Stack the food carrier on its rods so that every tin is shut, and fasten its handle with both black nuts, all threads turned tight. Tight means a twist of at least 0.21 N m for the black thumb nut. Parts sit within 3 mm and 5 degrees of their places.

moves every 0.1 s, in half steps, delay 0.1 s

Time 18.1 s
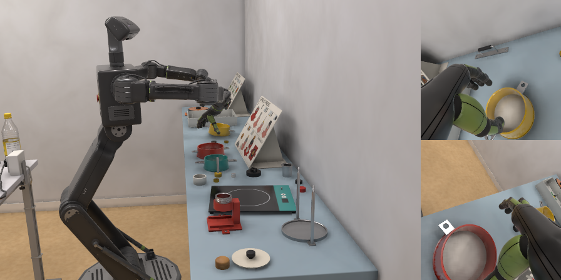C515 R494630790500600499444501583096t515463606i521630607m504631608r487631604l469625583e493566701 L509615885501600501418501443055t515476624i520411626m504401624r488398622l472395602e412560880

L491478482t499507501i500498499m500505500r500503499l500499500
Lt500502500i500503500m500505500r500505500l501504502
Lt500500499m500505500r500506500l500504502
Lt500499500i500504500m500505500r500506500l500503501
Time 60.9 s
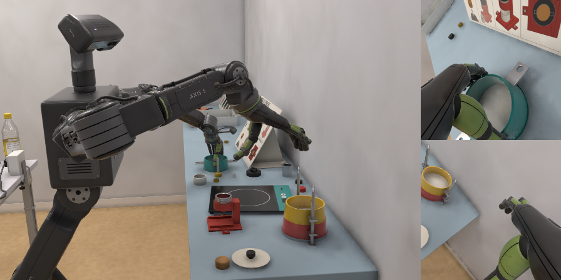C515 R529574501500600500592500540096t515464606i521629607m504630608r488631604l469625583e449541445 L505650741500600500479499402096t515513622i521387619m504390624r488393621l472396602e432568699

Lt499494501m500506501r500501500
Lt499494502i500502501r500503501
Lt499493502m501507501
Lt499491502i500502501
Rt500502503i501497504m500499502r500498501 Lt499489502i500502501
Rt501508508i502490510m500493506r499481508l501494507 Lt499488502i500503501m500508501
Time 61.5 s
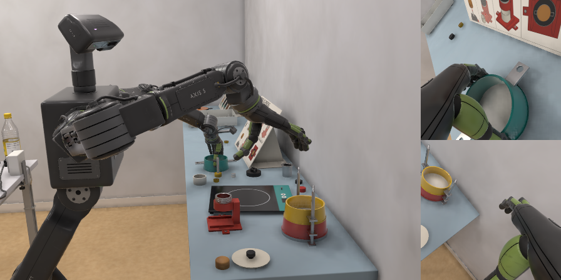C515 R530574501500600500592500540096t515464606i521629607m504630608r488631604l469625583e449541445 L505650741500600500479500402096t516511623i521391621m504391624r487393621l472397602e432568699

Rt502515513i502482515m501485513r500434503l504459522 Lt498488502
Rt499519513i502482512m502481514r501419477l508424506 Lt498488503i500504502m501509502
Rt501516509m502485510r502438453l509426470 Lt498487503i500505502m501510502
Ri500492503m501489505r502475460l505460457 Lt498485503
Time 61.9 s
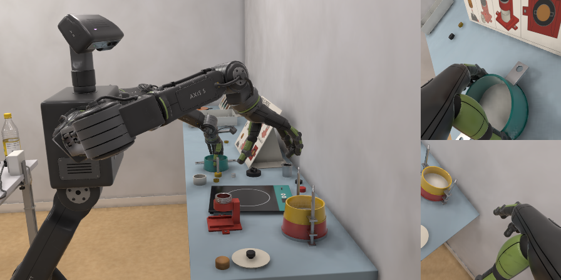C515 R529574501500600500592500540096t516478619i523614621m505617620r488566607l473580605e449541445 L505650741500600500479499402096t515511623i521391621m504390624r487393621l472397602e432568699

Rt500504501m500495502l502490471 Lt499477504i500511504m501515501r501504501l500503502
Rl501499490 Lt499475504i500511504
Rt499500500
Rt499502501i501501500m500498500 Lt499473505i499512504m501515502r500504501
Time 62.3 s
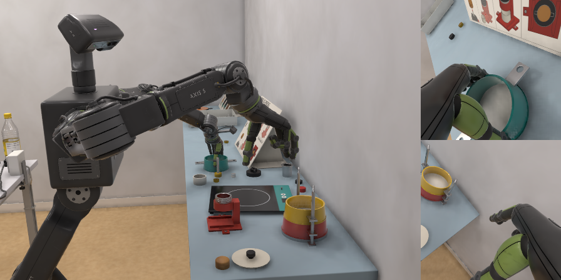C515 R530574501500600500592500540096t515488623i523602625m506607625r490540567l479539561e449541445 L505650741500600500479500402096t515512623i521392622m504391624r488394622l472399604e432568699

R496514507t500518502i501490500m500488500 Lt499471505i499513504
R492538521500498500500t500517501m500488500 L498498499
R489564535t500512500i500491499m500488500l500501499 L498498499t499469505
R487582545500498500500t500509499i500491499m500488500e513510504 L498494499
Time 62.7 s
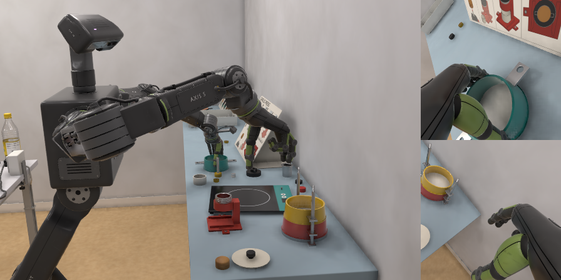C515 R529580504500600500591500541075t515504625i524592626m506595625r490540566l479539560e450543445 L505649741500600499479499402096t515513623i521391622m504391624r488394622l472400604e432568699

R486590551500496500500t500514500i500489500m500488500e519508507 L498484499t499467505i499515504m501516501r501505501
R486592551501496498500t500508500i500487500m500488500e526512511 L498468499t499466504m501517501
R484594550t500505500i500495500m500490500e531514513 L498448499t499465504i499516504
R484594550501498498500t500503500i500495500m500495500 L499428497t499464504i499516504m501518501r500506502
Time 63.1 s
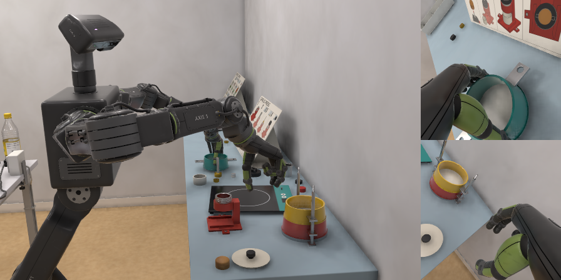C515 R526600515500600500590500543050t515515624i524579625m506580625r490540566l479539559e456545447 L505645741500600499479499402096t515512623i521391622m504391624r488393621l472400604e429566700

R484596550500496500500i500497500m500497500 L501404494501510498500t499463504i499517504
R485594548t500499500i500499500m500499500 L502384487500528500500
R485594548500498500500t500507499i499496499m500495499r500500498l500500499 L505382467500544500500t499460503i499518504m501519501
R485592548501496498500t500501500i500499500m500499500r500500499l500499500e551534537 L509394437500552500500
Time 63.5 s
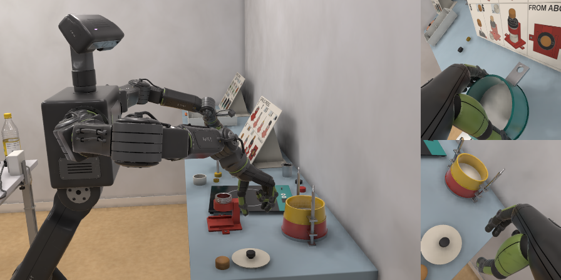C515 R524618525500600499590500544044t515517624i524576625m506576625r490540566l479539559e463549451 L505627740500600500470500405096t515512623i521392622m504391624r487393622l472400604e423562702

R487584545t500507500i500496500m500497500r500500499l500500499 L515410411500554500500t499458503i499519505m501520501r501507501
R488568537503498499500t500498501i500501501m500502501r500500501l500500501 L519426395499552502500t499457503i499520505
R494542521t500498500i500501500 L520436387499552502500
R496516507m500502500 L520440385498552499500t499455503i499521505m501521501r501508502
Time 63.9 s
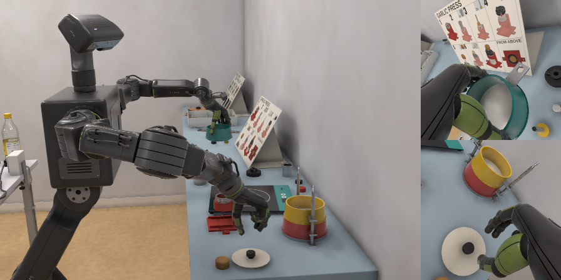C515 R521637535500600500589500546037t515521624i524573625m506574625r490540565l478539559e473558458 L508608722500600500435500424096t515511623i521391622m504391624r488393622l472400604e414560703

L518440384498552499500
L520438385497552501500
L521438385497552501500
L522440384497552501500e537480494
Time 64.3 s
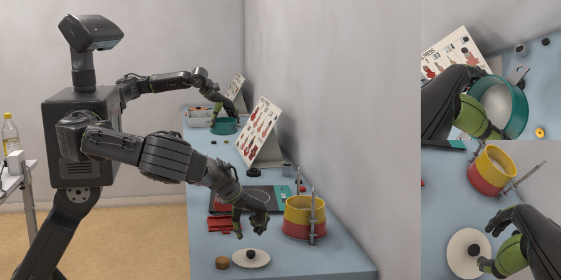C515 R521639537500600500589500546042t515518624i524575625m506576625r490540566l478539560e474559459 L512595698500600500411500455096t515511623i521392622m504391624r488393622l472400604e415559703

L520440385500550500500e544476493
L520438385500550500500e547472490
L519440386497550501500
L519440391497550501500
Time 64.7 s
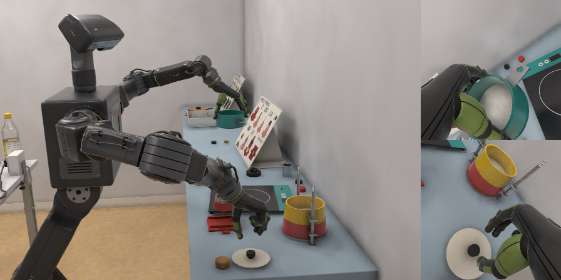C515 R521639537500600500589500546042t515518624i524575625m506576625r490540566l478539560e474560459 L517581670500600500400500497096t515511623i521392622m504391624r488393622l472400604e427553700

L514446404498544499500
L511454425498534499500
L505470453500520500500
L501486480500508500500
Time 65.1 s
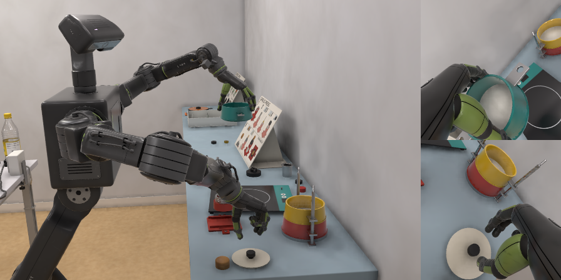C515 R521639536500600500589500546042t515518624i524575625m506576625r490540566l478539560e474559459 L520571653500600500403500525096t515511623i521392622m504391624r488393622l472400604e436549697

hold
hold
L497498501
hold
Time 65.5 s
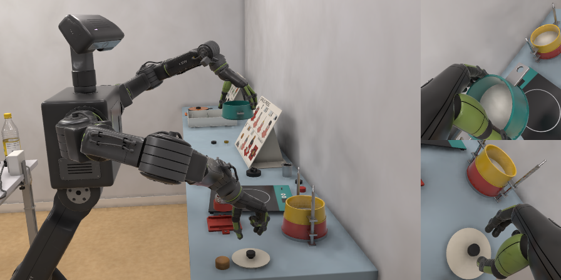C515 R521639537500600500589500546042t515518624i524575625m506576625r490540566l478539560e474559459 L520570651500600500404500529096t515511623i521392622m504391624r488393622l472400604e437548697

R500498496
R501500494 L498498499
hold
hold
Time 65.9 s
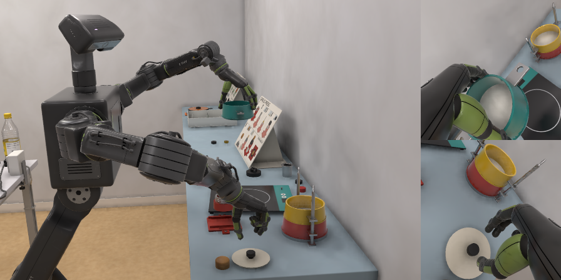C515 R521639536500600500589500546042t515518624i524575625m506576625r490540566l478539560e474559459 L520570651500600500404500529096t515511623i521392622m504391624r488393622l472400604e437548697

Lt499456503i498521505r501509502
hold
R498506499
R498526499
R497542501
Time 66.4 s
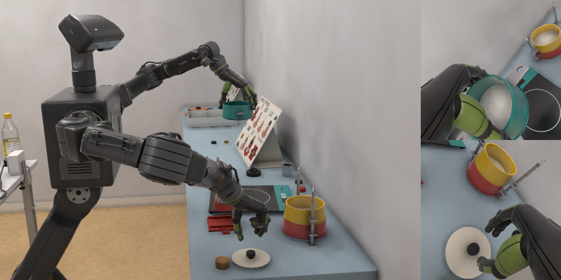C515 R521641536500600500589499546042t515518624i524575625m506576625r490540566l478539560e474560459 L520570651500600500404500528096t515511623i521391622m503391624r487393622l472400604e437548697

R498548499
R498544499
R498536499498500499500e511518514
R498526499t500505500i500496500m500495500
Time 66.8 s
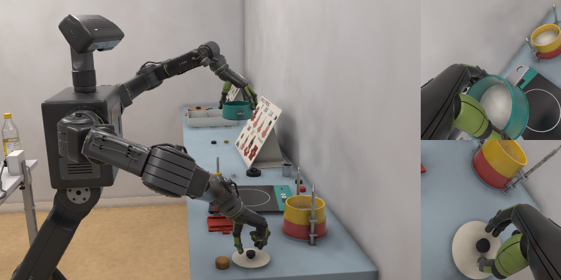C515 R521652536500600500589500546042t515518624i524575625m506576625r490540566l478539560e476567461 L520570651500600500404500528096t515511623i521391622m503391624r487393622l472400604e437548697

R498514499500500500500
Rt500505500i500496500m500495500
R498498499t500504500m500499500l501500499
Rt500502500i500497500m500497500l501500500
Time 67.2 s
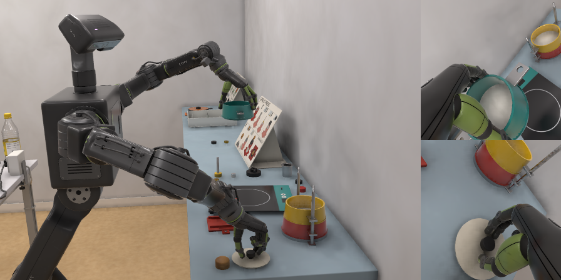C515 R521654536500600500589500546031t515524624i524570625m506570625r490540566l479539560e476568462 L520570651500600500404500528096t515511623i521391622m503391624r487393622l472400604e437548697

Rt500504500i500496500m500495500
Rt500504500i500496500
Rt500504500i500496500m500495500
Rt500504500i500496500m500495500
Rt500504500i500496500m500495500 Lt498456503m502520501r501510502
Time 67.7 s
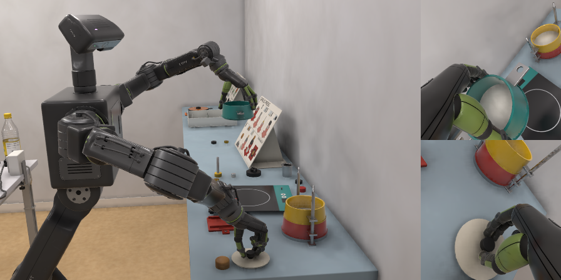C515 R521654536500600500589500546022t515528624i524565625m506565626r490540566l479539560e476568462 L520570651500600500404500528096t515511623i521391622m503391624r487393622l472400604e437548697

Rt500499500i500495500m500500499
Rt500501500i500499500m500498499
Rt500509498i499498499m500495498r500500499l500500499
Rt501516496i499496498m500492498r500500497l500500497
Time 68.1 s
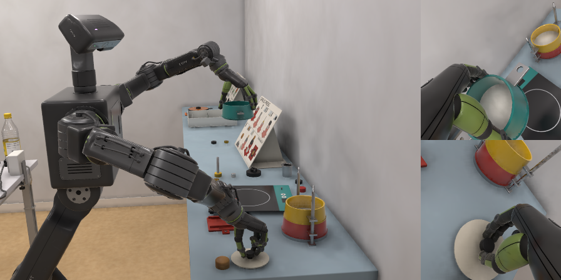C515 R521654536500600500589500546020t515528625i524563626m506564625r490540566l479539560e476568462 L520570651500600500404500528096t515512623i521391622m504391624r487394622l472400604e437548697

Rt501516495i499494498
Rm500492497r500500497l501500497
Rt501514496r500500497l501501497
Rr500500497
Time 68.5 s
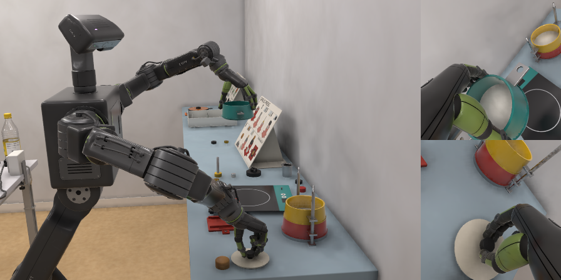C515 R521654536500600500589500546018t516530624i524562625m507563625r490540562l479540556e476568462 L520570651500600500404500528096t515512623i521391622m504391624r487394622l472400604e437548697

Rr500500497l500500498
R498496499r500500497l500500498 L499498497
R498484499 L511504479
R498470499 L524510456
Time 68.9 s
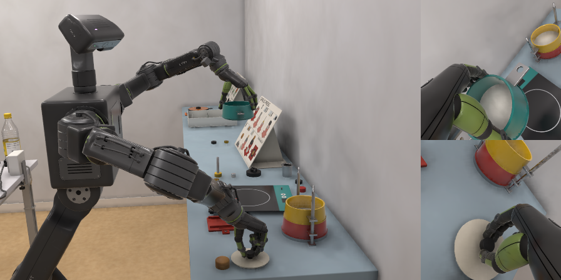C515 R521653536500600500589500546018t516530624i524562625m507563625r490540559l479540553e476568462 L521571650500600500404500528096t515512623i521392622m504391624r487394622l472400604e437548697

R499454497r500501498l500501498 L537518436
R499442493t501515495i499494498 L548524421501498498500
R504424479t501517495i499493498m499491497 L552528414
R507410463500502500500t501519494i499492498m499490496r499501499l500501499e470440471 L552528414t498457503i499520505r501511503e572488449
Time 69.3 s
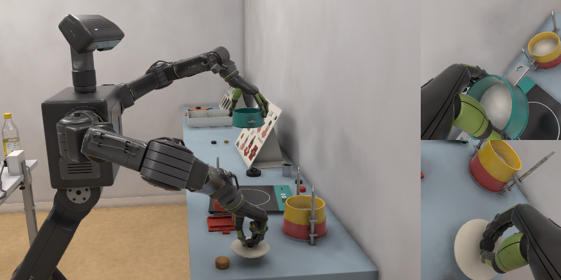C515 R521643535500600500589500546017t516530624i524562625m507563626r490541557l478541551e474563460 L530575636500600500404500528096t515512623i521392622m504391624r487394622l472400604e448547691

R510402453t501520493i499491497m499489495e460438469 L553528412e570490445
R509400451500502500500r500502499e455448469 L550526413e567496442
R509402451499504502500 L549526415501498498500
R511398452 L552528414
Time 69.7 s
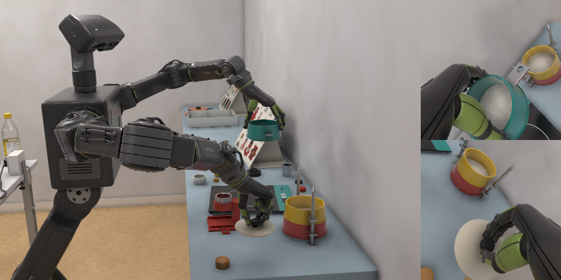C515 R524619524500600500590500544017t516531624i524562625m506563625r490543556l478542550e463549451 L544583615500600501404500527096t515512623i521391622m504391624r488394622l472400604e467545676

R511400452500502500500 L553528417
R509402451500502500500 L552528419
R509400451500504500500 L553528417
R510402453e473478491 L552528419501498498500
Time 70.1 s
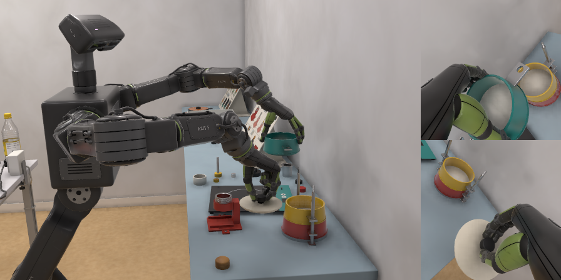C515 R527598513500600500591500542016t516531624i524562625m506563625r490543556l478542550e453545446 L556590596500600501404499527096t515512623i521391622m504391624r488394622l472400604e479547658

R510400453498502499500e479474496 L552526419
R509400455498504499500 L551526420
R508416462 L542522434
R505436471499502502500 L532518449500498496500
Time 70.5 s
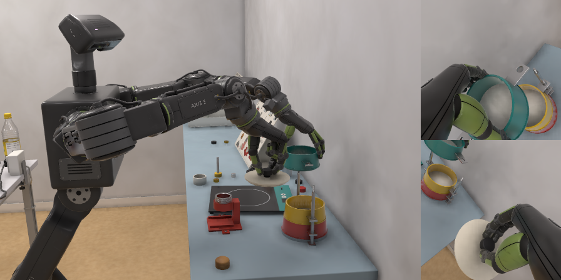C515 R529578503500600500591500540016t516531624i524562625m506563625r490543556l478542550e449541445 L567596578500600502403499526096t515512623i521391622m504391624r488394622l472400604e487551637

R501460485 L518508473
hold
hold
R497496505 L496496504500500500500
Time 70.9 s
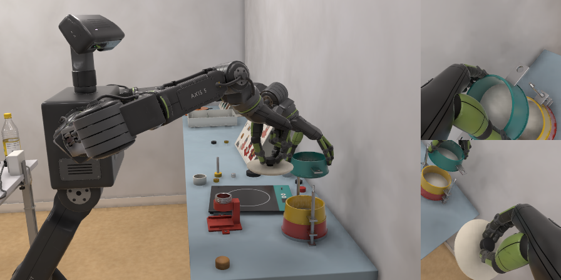C515 R530574500500600500592500540016t516531624i524562625m506563625r490543556l478542550e449540445 L570598574501600502403501525096t515512623i521391622m504391624r488394622l472400604e488552632

hold
hold
hold
hold
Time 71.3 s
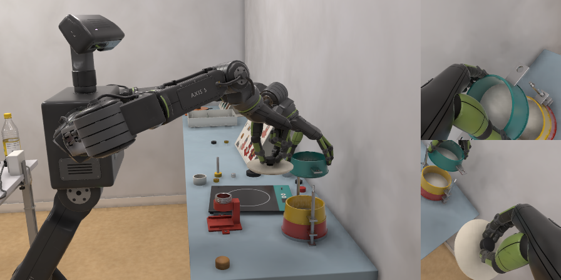C515 R530574501500600500592500540016t516531624i524562625m506563625r490543556l478542550e449540445 L570598575501600502403501525096t515512623i521391622m504391624r488394622l472400604e488552632

R496496504 L497494505
R495496506 L496494507
hold
hold
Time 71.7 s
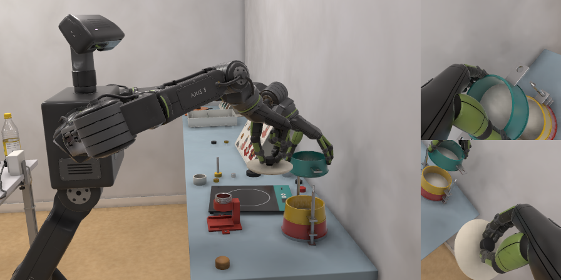C515 R530574501500600500592500540016t516531624i524562625m506563625r490543556l478542550e449540445 L570597575501600502403501525096t515512623i521391622m504391624r488394622l472400604e488552632

hold
L489508504500502500500
L484522505
L487536507
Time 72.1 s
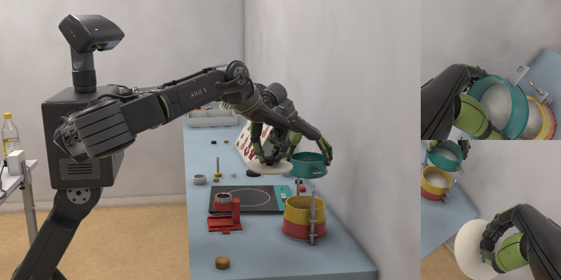C515 R530574501500600500592500540016t516531624i524562625m506563625r490543556l478542550e449540445 L568600575501600502403501526096t515512623i521391622m504391624r488394622l472400604e488553634

L494540504
L496536503
L496528500
L496524500
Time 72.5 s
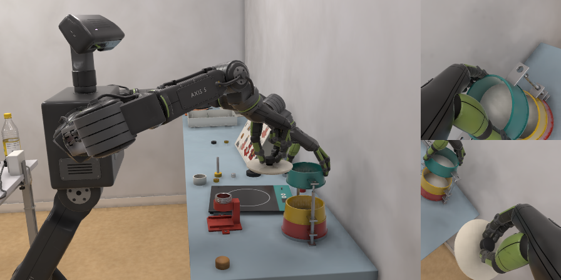C515 R530574501500600500592500540016t516531624i524562625m506563625r490543556l478542550e449540445 L568608576501600502403500526096t515512623i521391622m504391624r488394622l472400604e488557634

L496518503
L496508503
hold
hold
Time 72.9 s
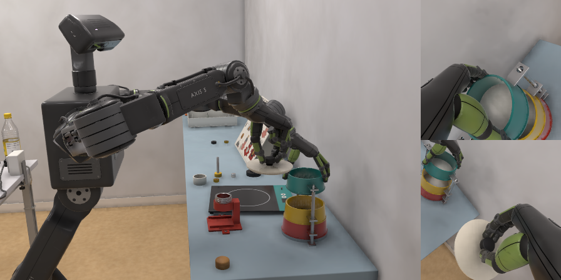C515 R530574501500600500592500540016t516531624i524562625m506563625r490543556l478542550e449540445 L568611576501600502403500526096t515512623i521391622m504391624r488394622l472400604e488559635

L496500503500502500500
L498504504
L498508504
L497508501
L497504501
